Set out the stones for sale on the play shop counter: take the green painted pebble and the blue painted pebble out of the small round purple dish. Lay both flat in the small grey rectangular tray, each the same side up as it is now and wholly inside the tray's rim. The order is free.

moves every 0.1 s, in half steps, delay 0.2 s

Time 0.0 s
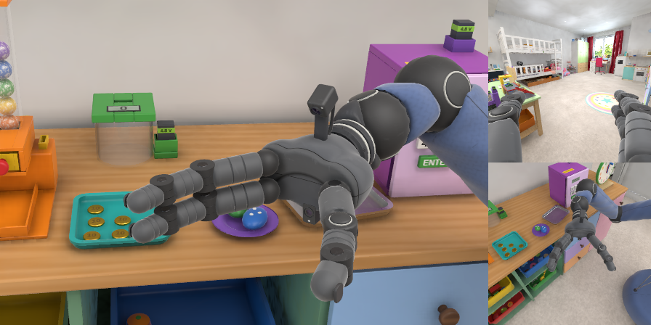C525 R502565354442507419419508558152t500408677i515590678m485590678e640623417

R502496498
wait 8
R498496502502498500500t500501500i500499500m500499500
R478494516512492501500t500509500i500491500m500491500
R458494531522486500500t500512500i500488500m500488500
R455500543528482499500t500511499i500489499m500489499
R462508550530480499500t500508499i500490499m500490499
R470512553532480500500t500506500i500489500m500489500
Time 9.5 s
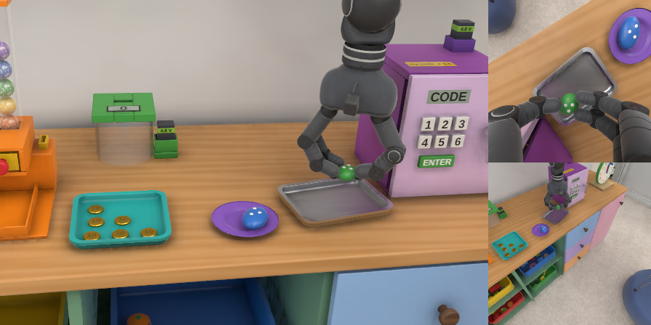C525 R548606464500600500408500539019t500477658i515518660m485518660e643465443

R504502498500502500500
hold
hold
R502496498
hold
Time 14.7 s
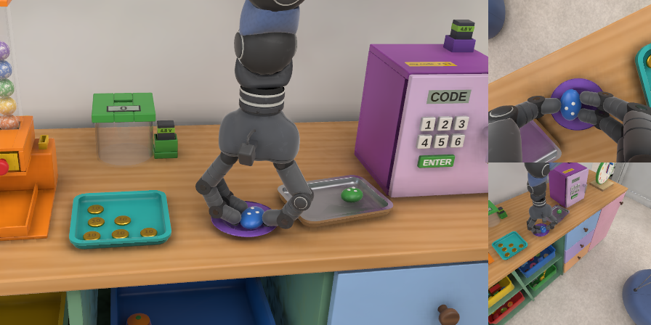C525 R510615443500600500405500530027t500475657i515525659m485524659e612488447

R506466501
R512450503500502502500
R529448513500506500500m500498499e521450488
R555458526500512500500e529418477
R574472539500516500500t500501499e546430483
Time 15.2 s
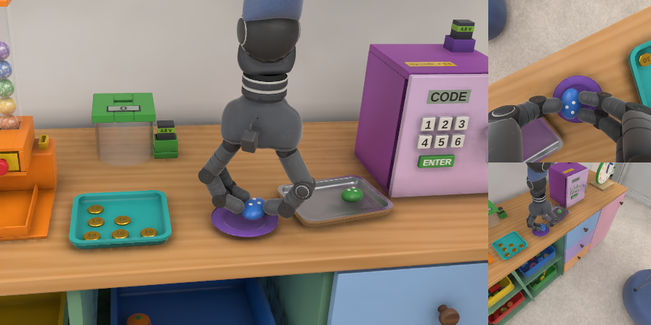C525 R512608444499600500405499531024t500477658i515523660m485523660e616481445

R585486546498518500500t500502499i500499499m500499500e559460495
R585498548498520500500i500498499e558478501
R576502541500516500500e548484499
R559508531500512500500m500499500
R538520518500508500500t500502499
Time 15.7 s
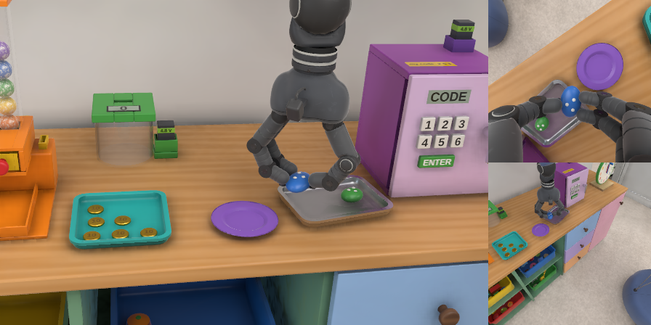C525 R532604456500600500411500545024t500477658i515524660m485522660e632467443

R519520508m500498500
R508510501502502498500
hold
hold
hold
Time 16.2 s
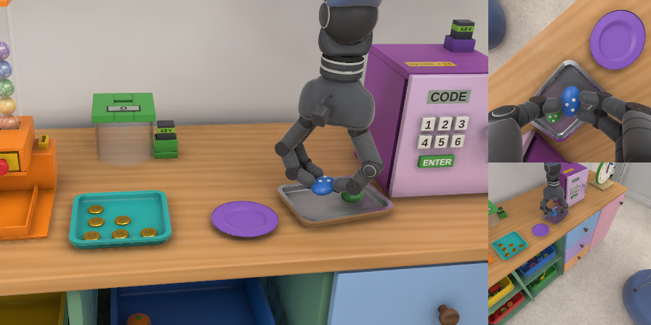C525 R538608460500600500413500550023t500477658i515524660m485522660e634468443

hold
R500498498
hold
R500496498
hold
hold
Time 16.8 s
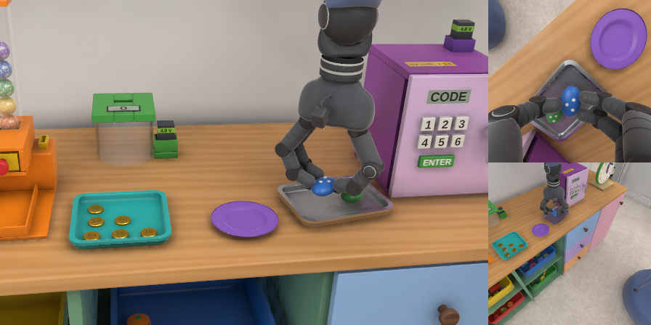C525 R538608460500600500413500550023t500477658i515524660m485522660e634468443

R502506498t500503498
R504518500498500502500t500507497i500495499m500496498
R504522500t500511494i500491496m500491496
R504520498t500515492i500488495m500488494
R500514498i500487494
R500508498t500511494i500490496m500491496
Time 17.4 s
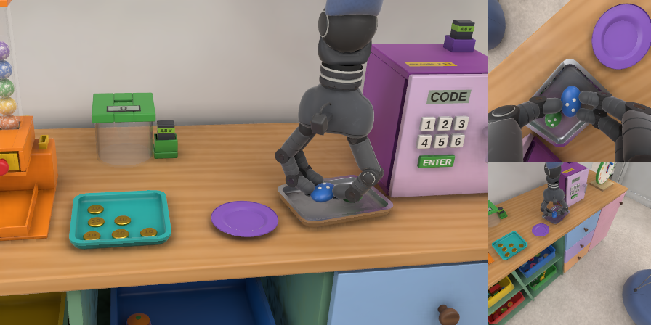C525 R538612460500600499413500550023t500477658i515524660m485522660e634471445

Rt500504498i500497499m500497499
Rt500499500i500501500m500501500
Rt500497500i500502500m500502500
Rt500496500i500504500m500504500
R502496498t500495500i500505500m500505500
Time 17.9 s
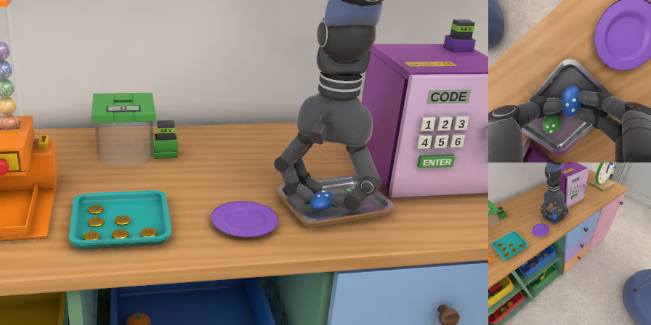C525 R538615460500600499413500550023t500477658i515524660m485522660e633472445

Rt500495500m500505500
Rt500496500
hold
R502496500
R504496500
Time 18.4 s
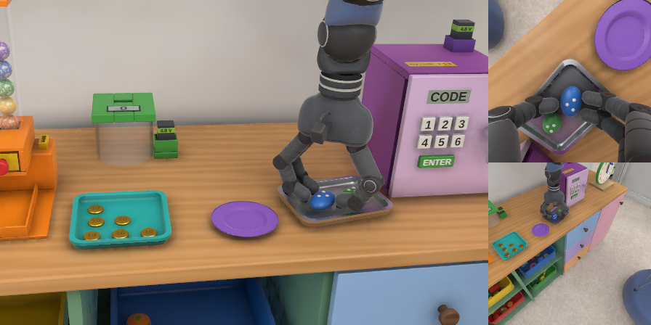C525 R538614460500600499413500550036t500470658i515529660m485529660e633471445

hold
hold
hold
R502474498
R502450498504500502500t500497501i500503500m500503500
R502440496513500510500t500492504i500511508m500512508
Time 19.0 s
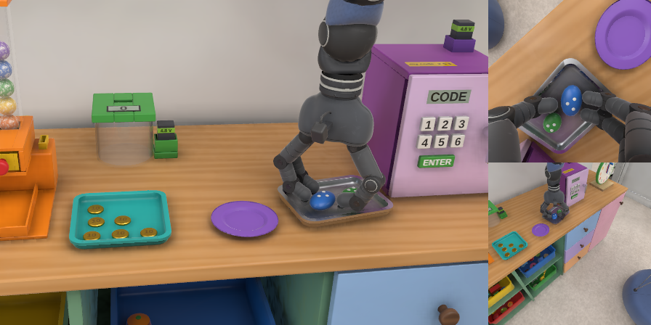C525 R539614460500600499413500550036t500470658i515529660m485529660e634470445

R505444494524500517500t500487514i500513516m500514516
R509452491530500521500t500483516i500512513m500512513
R509458489530500523500e549458479
R512464487530500521500i500507504m500507504e542466483
R512466483530500521500t500497502e542474485
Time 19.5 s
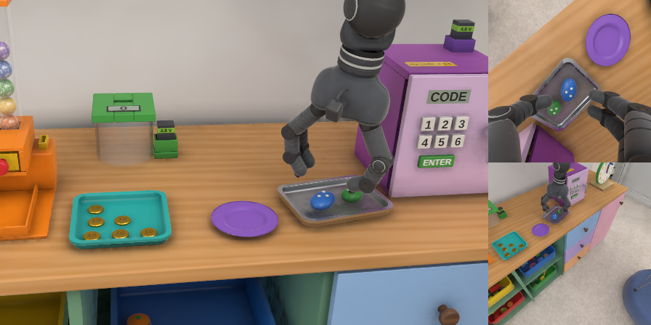C525 R539601459486598517415480548069t500453674i515544675m485545675e646458439

R514470479530500523500t500500499e540480486
R517470478530500523500t500499500i500501500
R519474476530500521500
R519476476530500521500
R519478474530498523500
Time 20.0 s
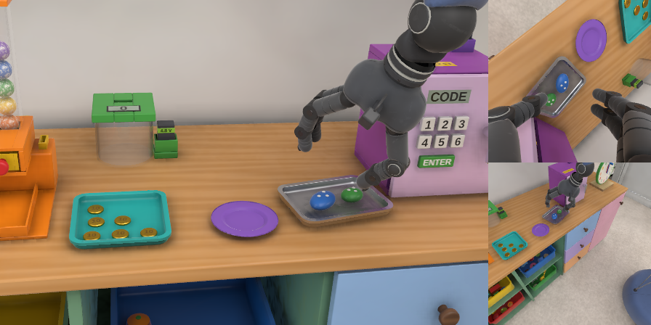C525 R542593455467584542422450539079t500449676i515550678m485551678e656451435

R521476472530498523500
R524474468530500521500
R524474468526500519500
R514482479515500512500
hold
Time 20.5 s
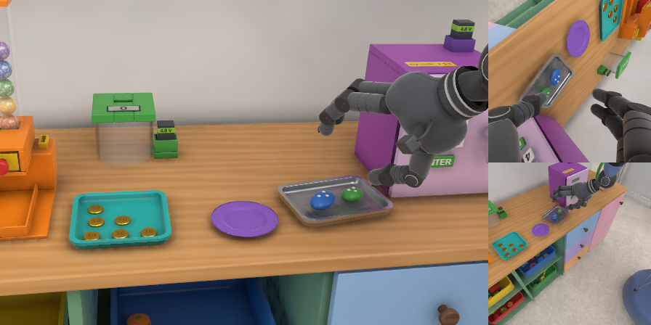C525 R547586449451562561435427522080t500448677i515550678m485551678e659451435

R500498498502502500500
hold
hold
hold
hold
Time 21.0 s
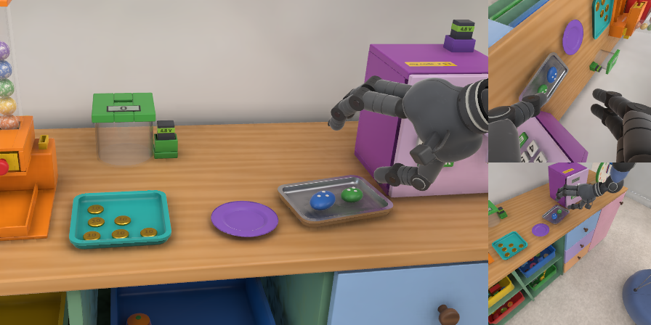C525 R549585448449557564438424519080t500448677i515550678m485551678e658451435

hold
hold
hold
hold
hold
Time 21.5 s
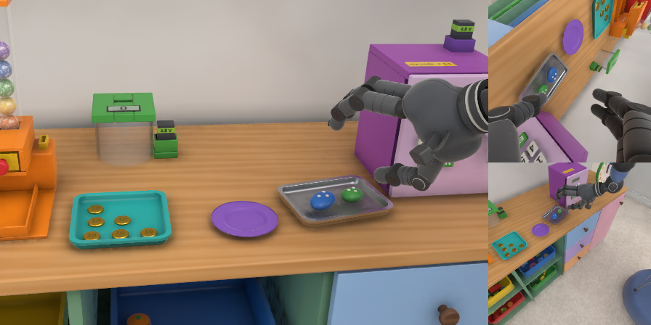C525 R549585448449557564438424519080t500448677i515550678m485551678e658451435

hold
hold
hold
hold
hold
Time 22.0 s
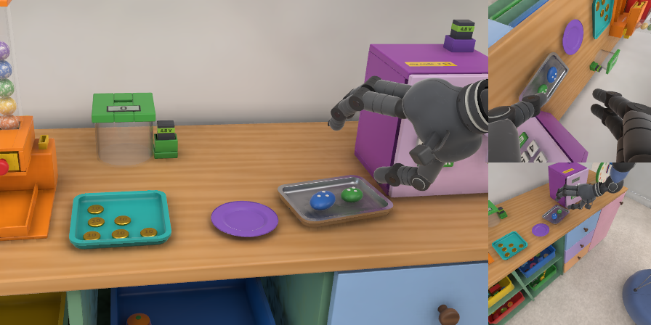C525 R549585448449557564438424519080t500448677i515550678m485551678e658451435

done
